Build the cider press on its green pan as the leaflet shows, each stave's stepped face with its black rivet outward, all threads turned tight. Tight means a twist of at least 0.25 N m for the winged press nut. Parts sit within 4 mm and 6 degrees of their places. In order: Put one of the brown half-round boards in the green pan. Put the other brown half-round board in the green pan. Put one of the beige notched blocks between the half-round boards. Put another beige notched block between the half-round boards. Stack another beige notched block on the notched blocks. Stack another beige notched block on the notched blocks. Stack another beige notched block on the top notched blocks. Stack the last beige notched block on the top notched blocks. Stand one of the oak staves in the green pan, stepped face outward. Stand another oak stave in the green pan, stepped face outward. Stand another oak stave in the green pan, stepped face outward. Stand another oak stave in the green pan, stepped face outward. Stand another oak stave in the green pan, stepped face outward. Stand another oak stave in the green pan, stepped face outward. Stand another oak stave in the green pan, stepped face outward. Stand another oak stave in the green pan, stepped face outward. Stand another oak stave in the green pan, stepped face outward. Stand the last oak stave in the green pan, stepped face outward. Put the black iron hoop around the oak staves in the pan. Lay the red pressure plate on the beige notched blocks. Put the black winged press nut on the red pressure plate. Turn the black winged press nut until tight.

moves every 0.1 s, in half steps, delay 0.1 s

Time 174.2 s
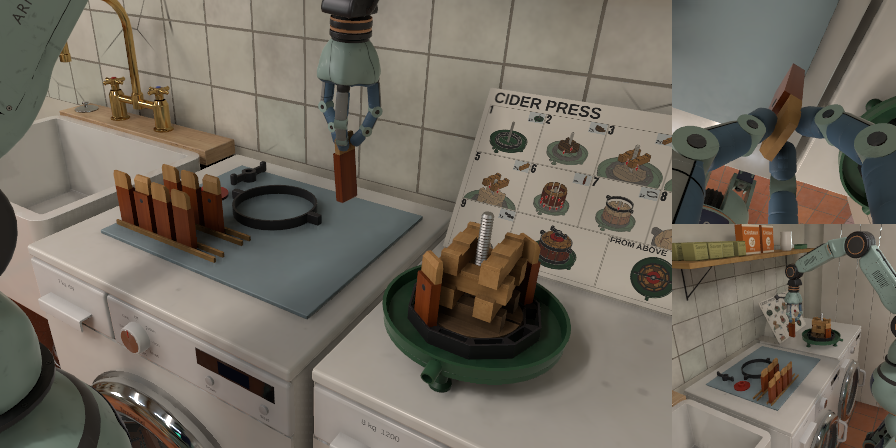C528 R506573458499600507571505430014t500486649i514507648m486507648e451481394

R612512441504560503500
R613514439504560503500
R609516439504558503500
R600518441504554503500
R573526442502540502500
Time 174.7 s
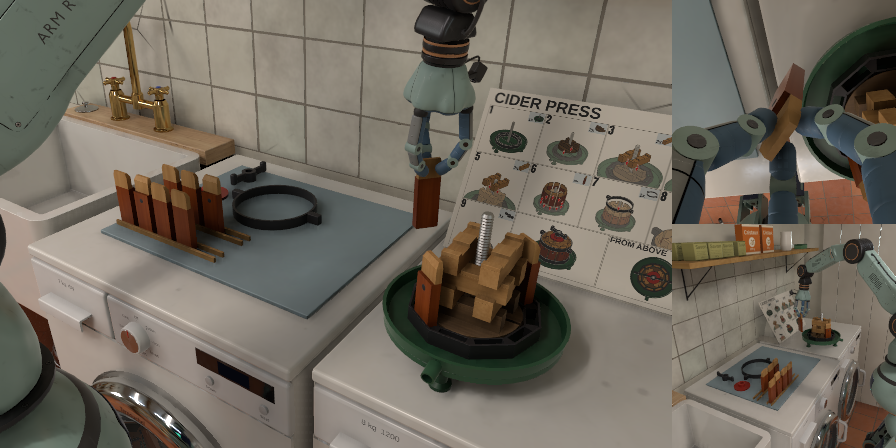C528 R533576443499599510527510404014t500486649i514507648m486507648e466488390

R549534441500526500500
R525534450500514498500
R510528463
R502516480500500500500
hold
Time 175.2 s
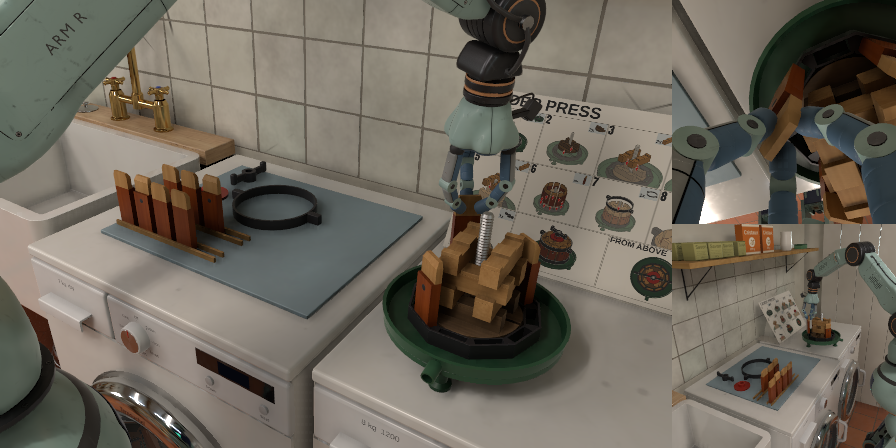C528 R545585428501599511505511401014t500486649i514507648m486507648e473491385

hold
hold
R500500500
R500502498498500500500
R500504498496500499500
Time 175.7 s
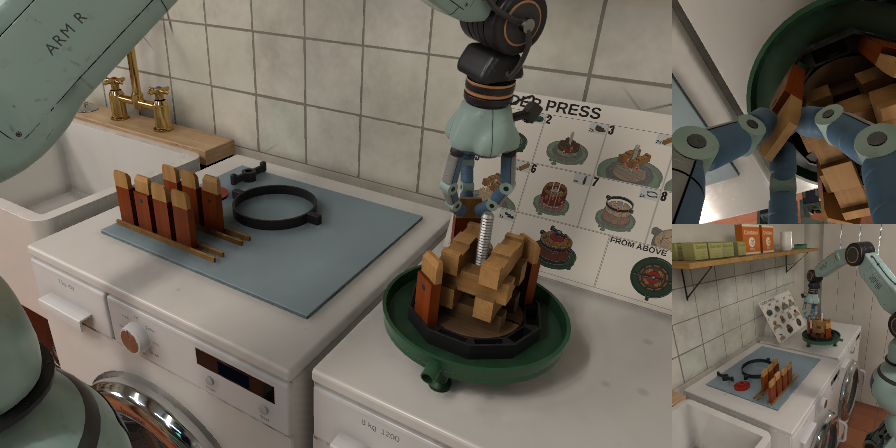C528 R545585428501599511505511401014t500486649i514507648m486507648e474491385

R500504498496498499500
R500504498
R500508498
R500510500
R500510500
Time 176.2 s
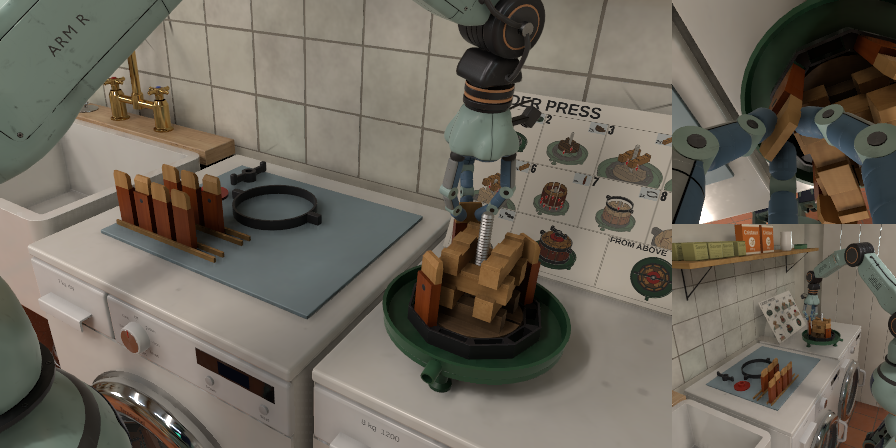C528 R545587428501600509506509401014t500486649i514507648m486507648e474492386

R500510500
R500512500
R500512500
R498510500
R498510500
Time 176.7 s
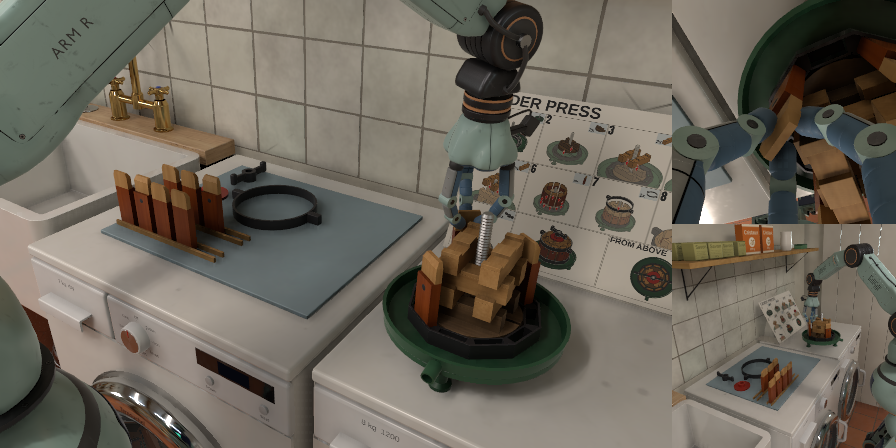C528 R545590428501600509506509401014t500486649i514507648m486507648e475493386

R500510500
R502510500
R500510500
R500510500
hold
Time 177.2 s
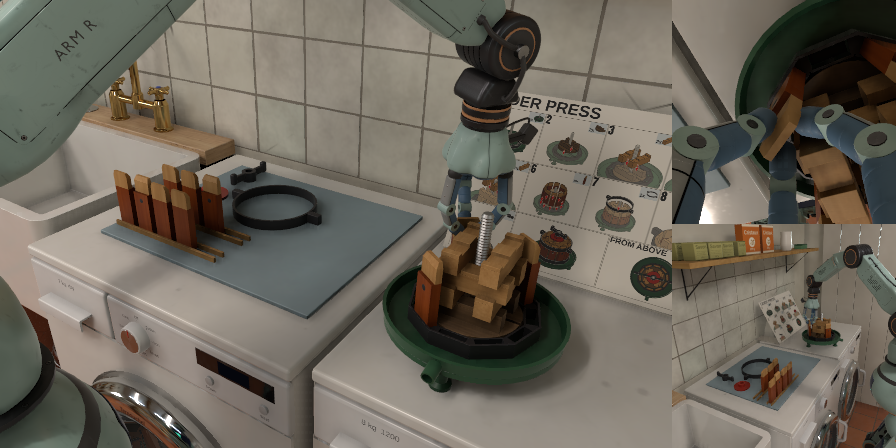C528 R545593428501600509506509401014t500486649i514507648m486507648e475494386

hold
R500500500496500499500t500506498i500500499m500501499
R500500500492500498500t500503499
R499500504488500500500t500499500i501500500m499500500
R499500506486500499500t500496500i502500500m498499500
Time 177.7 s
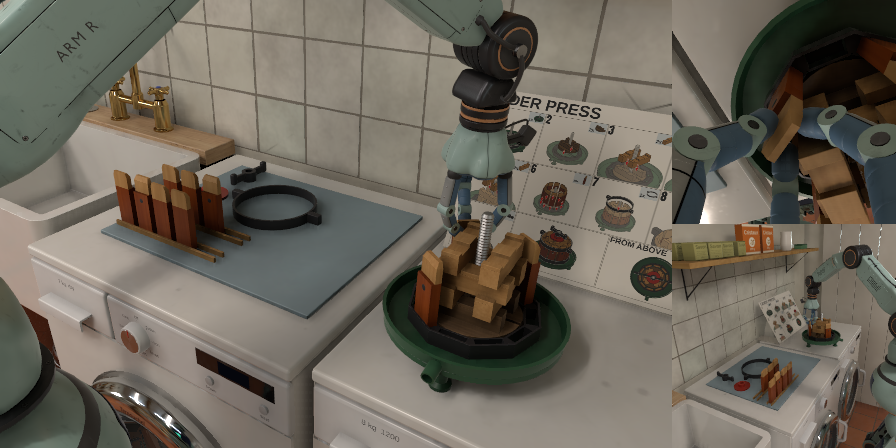C528 R545593427501600505506505400015t500487649i514509647m486509647e476494387

R499500504486500499500t500494500i504501500m496500500
R502498502488500500500t500492498i506503499m494503499
R500482502492500500500t500496498i504502499
R497464504496498499500t500499498i500500499m499501499
R487458505500484500500t500502499i498499500m502499500
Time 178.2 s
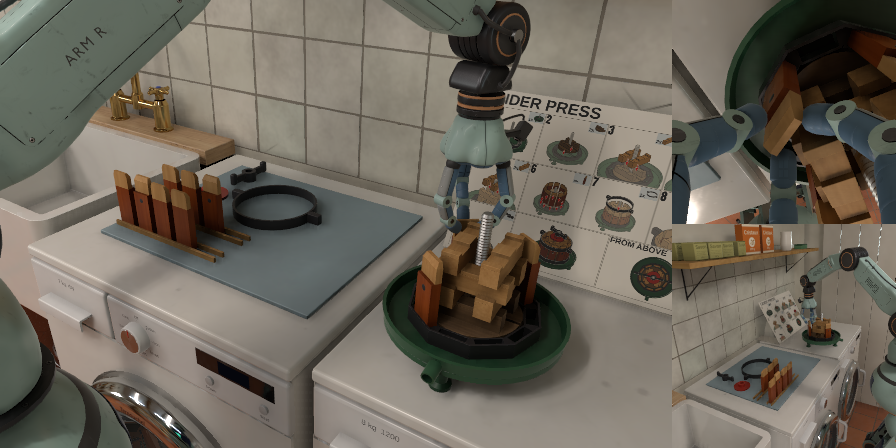C528 R545590428502600495506495400027t500479647i519511647m481511647e476497391

R471464510502468502500
R455478519502448502500i498499500m503499500
R439494526499434504500
R433502529499426504500
R433502529501424504500
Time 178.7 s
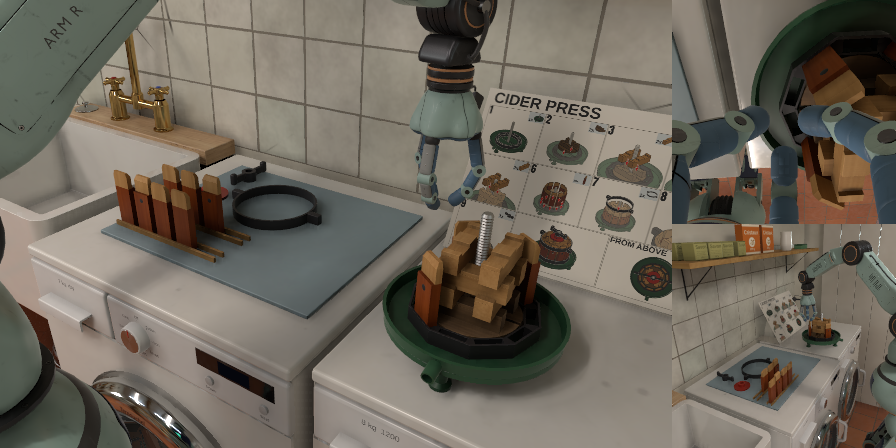C528 R534584433502600495548495412022t500481647i516509647m484510646e468489391

R431500529501422504500
R433500529500424502500
R431502529500424502500
R431502529501422504500
R433500529501422504500
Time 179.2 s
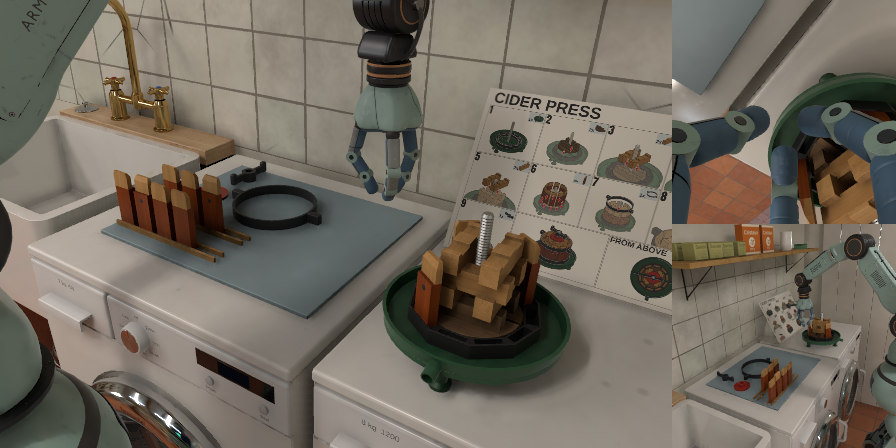C528 R515585441503600497595496468022t500481647i516509646m484509646e458483392

R433500529500424502500
R433502529500424502500
R431500529500424502500
R433502529500424502500
R430500531500422502500
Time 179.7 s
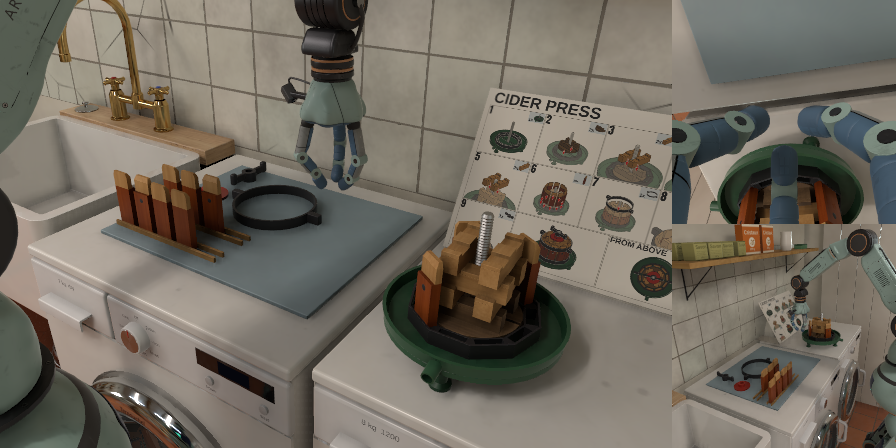C528 R496585449503600498592498539022t500481647i516509646m484509646e449479393

R433500529500424502500
R431502527500422502500
R433502529500424502500
R433502529500424502500
R433500529500422502500
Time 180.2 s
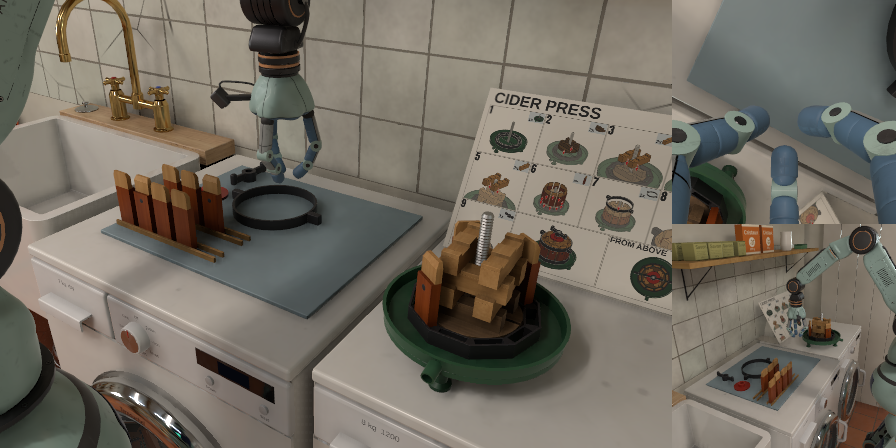C528 R478585458503600500542499591022t500481647i516509646m484509646e441476395

R431500529500422500500
R431502529500424500500
R433502529500424500500
R433502529500424500500
R431502529500422500500
